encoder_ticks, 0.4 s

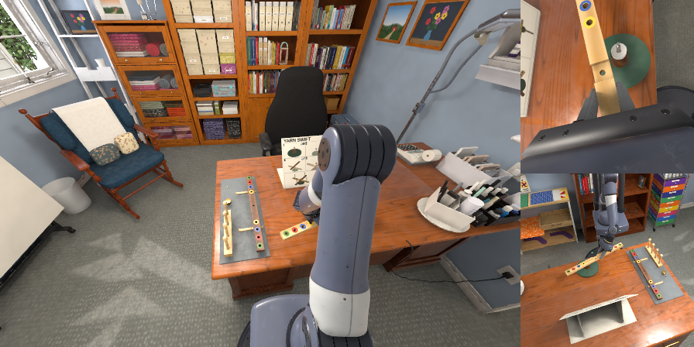R joints 2 37 112 112 -34 125, 454 -126 886, 23 -53 -82, -92 -40 0, 34. Torso joints 511. Base. Camera 25 152 1544, 74 -1 -67, -2 -100 0
2066,2473,3323,3319,1662,3469,34,511,0,0,2048

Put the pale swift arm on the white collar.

2152,2524,3209,3426,1595,3402,0,511,0,0,2048
